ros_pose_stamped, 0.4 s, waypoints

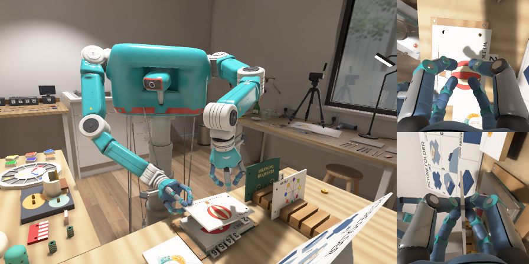R 534 63 77, 88 48 -3, -33 55 -77, 6, tips 0 -9 119, 9 0 119, 0 10 119, -10 0 119. L 542 182 154, -14 23 -96, 25 95 19, 26, tips 0 20 123, 19 0 123, 0 -19 123, -20 0 123. Base. Camera 1086 -28 477, -94 20 -29, 19 98 5
right_pose: {position: {x: 0.5343, y: 0.0632, z: 0.0771}, orientation: {x: -0.457, y: 0.556, z: -0.129, w: 0.683}}
right_gripper: {position: 0.0055}
right_thumb: {thumb_x: 0.0000, thumb_y: -0.0093, thumb_z: 0.1192}
right_index: {index_x: 0.0089, index_y: 0.0000, index_z: 0.1192}
right_middle: {middle_x: 0.0000, middle_y: 0.0097, middle_z: 0.1189}
right_ring: {ring_x: -0.0099, ring_y: 0.0000, ring_z: 0.1194}
left_pose: {position: {x: 0.5422, y: 0.1822, z: 0.1544}, orientation: {x: -0.120, y: -0.984, z: -0.105, w: 0.082}}
left_gripper: {position: 0.0257}
left_thumb: {thumb_x: 0.0000, thumb_y: 0.0197, thumb_z: 0.1229}
left_index: {index_x: 0.0193, index_y: 0.0000, index_z: 0.1230}
left_middle: {middle_x: 0.0000, middle_y: -0.0194, middle_z: 0.1231}
left_ring: {ring_x: -0.0196, ring_y: 0.0000, ring_z: 0.1230}
base: {forward: 0.0000, left: 0.0000, turn_left: 0.000}

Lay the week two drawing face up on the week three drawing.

right_pose: {position: {x: 0.5330, y: 0.0626, z: 0.0746}, orientation: {x: -0.457, y: 0.555, z: -0.128, w: 0.683}}
right_gripper: {position: 0.0000}
right_thumb: {thumb_x: 0.0000, thumb_y: 0.0041, thumb_z: 0.1103}
right_index: {index_x: -0.0137, index_y: 0.0000, index_z: 0.1023}
right_middle: {middle_x: 0.0000, middle_y: -0.0123, middle_z: 0.1029}
right_ring: {ring_x: 0.0131, ring_y: 0.0000, ring_z: 0.1024}
left_pose: {position: {x: 0.5422, y: 0.1821, z: 0.1544}, orientation: {x: -0.120, y: -0.984, z: -0.105, w: 0.082}}
left_gripper: {position: 0.0258}
left_thumb: {thumb_x: 0.0000, thumb_y: 0.0190, thumb_z: 0.1231}
left_index: {index_x: 0.0190, index_y: 0.0000, index_z: 0.1230}
left_middle: {middle_x: 0.0000, middle_y: -0.0195, middle_z: 0.1231}
left_ring: {ring_x: -0.0197, ring_y: 0.0000, ring_z: 0.1229}
